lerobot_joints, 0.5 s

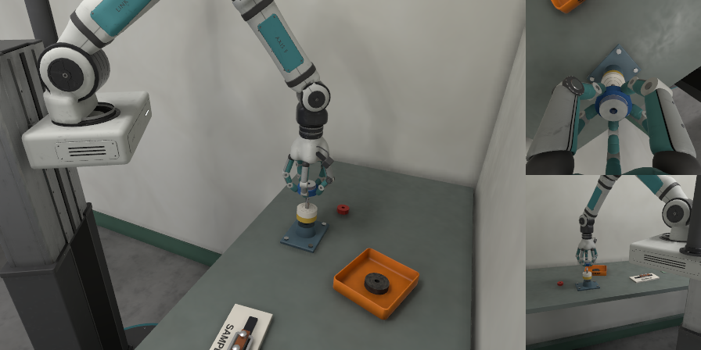R joints 0 42 104 0 34 -138, 585 -1 1009, 0 0 -100, -74 67 0, 48, tips 0 -32 146, 31 -10 146, 19 26 146, -18 26 146, -31 -10 146. Torso joints 871. Base. Camera 373 -847 1501, 9 88 -47, 99 -11 -1
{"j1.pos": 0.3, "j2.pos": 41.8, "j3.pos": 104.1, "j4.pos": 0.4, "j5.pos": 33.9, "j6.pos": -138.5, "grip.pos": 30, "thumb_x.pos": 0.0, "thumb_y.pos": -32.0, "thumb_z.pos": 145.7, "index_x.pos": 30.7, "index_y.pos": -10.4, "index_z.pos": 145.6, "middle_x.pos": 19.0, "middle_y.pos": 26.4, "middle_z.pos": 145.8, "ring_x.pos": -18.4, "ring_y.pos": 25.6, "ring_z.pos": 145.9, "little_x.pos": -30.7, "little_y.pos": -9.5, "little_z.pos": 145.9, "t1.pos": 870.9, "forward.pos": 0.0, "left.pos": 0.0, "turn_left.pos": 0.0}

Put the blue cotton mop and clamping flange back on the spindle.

{"j1.pos": 0.2, "j2.pos": 43.4, "j3.pos": 103.7, "j4.pos": 0.1, "j5.pos": 32.7, "j6.pos": -138.1, "grip.pos": 21, "thumb_x.pos": 0.0, "thumb_y.pos": -10.2, "thumb_z.pos": 134.6, "index_x.pos": 1.4, "index_y.pos": 1.0, "index_z.pos": 129.3, "middle_x.pos": 0.2, "middle_y.pos": 0.3, "middle_z.pos": 128.9, "ring_x.pos": -0.3, "ring_y.pos": -0.4, "ring_z.pos": 128.9, "little_x.pos": 0.3, "little_y.pos": -0.4, "little_z.pos": 128.9, "t1.pos": 871.0, "forward.pos": 0.0, "left.pos": 0.0, "turn_left.pos": 0.0}
